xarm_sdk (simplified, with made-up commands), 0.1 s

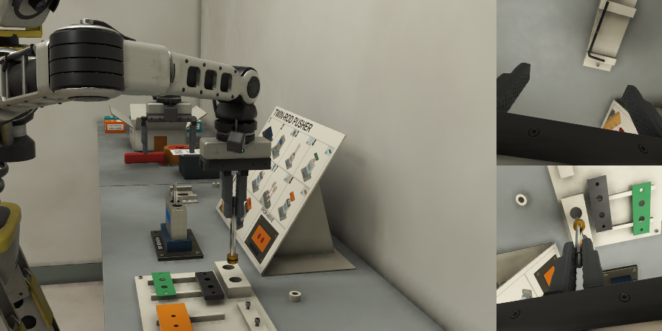R 420 -306 148, 0 0 -100, -100 1 0, 9. L 383 256 142, 0 0 -100, 100 0 0, 110. Base. Camera 193 -1206 436, 26 94 -22, 97 -26 3
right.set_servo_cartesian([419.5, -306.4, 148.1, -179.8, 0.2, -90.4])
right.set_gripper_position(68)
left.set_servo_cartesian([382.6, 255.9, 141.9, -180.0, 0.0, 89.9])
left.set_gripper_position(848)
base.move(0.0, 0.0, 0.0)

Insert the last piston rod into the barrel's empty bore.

right.set_servo_cartesian([408.3, -265.7, 182.1, -179.8, 0.2, -90.4])
right.set_gripper_position(0)
base.move(-0.1, 0.0, 0.0)
